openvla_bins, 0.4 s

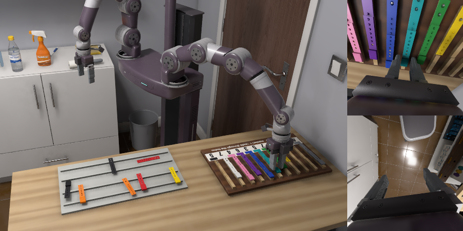R -438 -195 1743, -4 85 53, 65 42 -63, 94. L 417 202 1408, 0 91 42, 95 -13 29, 28. Base. Camera 950, 3 -85 -53

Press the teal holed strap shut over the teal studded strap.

128 128 128 128 128 128 255 119 112 149 147 125 134 24 128 128 128
